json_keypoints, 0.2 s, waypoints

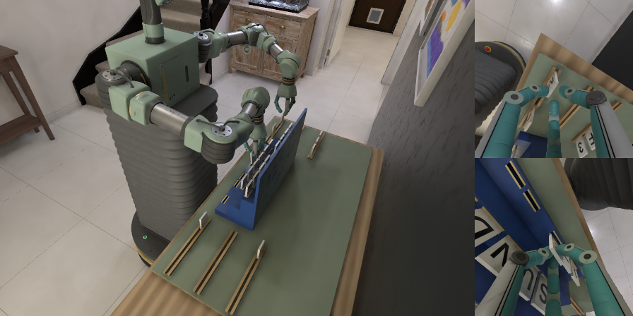R 401 68 99, 6 0 -100, -50 87 -3, 2, tips 0 -8 146, 11 6 147, -6 2 145. L 390 442 88, 5 0 -100, 50 86 2, 20, tips 0 18 146, 15 -9 146, -15 -9 146. Base. Camera 704 -700 804, -33 67 -67, 88 48 4
{"right": {"points": [393.6, 67.5, 218.4, 406.4, 58.4, 98.9, 395.6, 77.4, 98.3], "thumb": [0.0, -8.0, 145.7], "index": [11.0, 6.2, 147.3], "middle": [-6.0, 1.9, 145.2]}, "left": {"points": [383.2, 441.8, 207.7, 399.5, 458.6, 88.4, 379.6, 424.4, 87.4], "thumb": [0.0, 17.7, 146.4], "index": [15.5, -9.2, 146.3], "middle": [-15.4, -8.6, 146.4]}, "base": [0.0, 0.0, 0.000]}

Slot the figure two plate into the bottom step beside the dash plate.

{"right": {"points": [391.8, 67.4, 216.3, 404.1, 59.1, 96.8, 394.0, 76.4, 96.2], "thumb": [0.0, 2.2, 139.8], "index": [-7.7, -4.0, 136.3], "middle": [8.9, -3.3, 136.2]}, "left": {"points": [383.3, 441.8, 207.7, 399.6, 458.5, 88.4, 379.7, 424.4, 87.4], "thumb": [0.0, 17.9, 146.4], "index": [15.2, -9.2, 146.2], "middle": [-15.1, -8.5, 146.3]}, "base": [0.1, -0.1, 0.000]}
